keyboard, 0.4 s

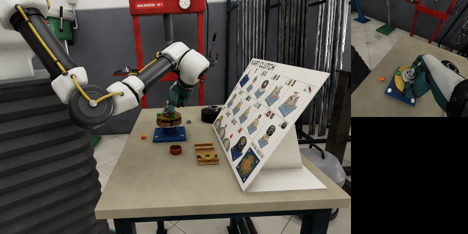R -41 243 762, -39 92 -1, -3 0 100, 26, tips 16 19 107, 17 75 108, 7 45 63, -10 43 56, -22 41 51. Base. Camera 1185, -2 32 95, 100 5 0

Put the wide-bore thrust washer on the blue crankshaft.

> thumb 0 -8 2 index -1 8 2
